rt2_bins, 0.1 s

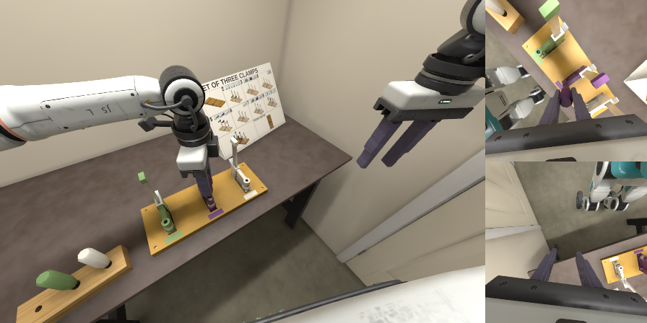R 339 -370 1068, 0 0 -100, 15 99 0, 50. L 430 16 966, 0 0 -100, 98 -17 0, 27. Base. Camera 148 -18 1337, 68 -15 -72, -22 -97 0

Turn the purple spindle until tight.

0 128 128 128 128 128 128 156 128 128 128 128 128 86 255 128 128 128
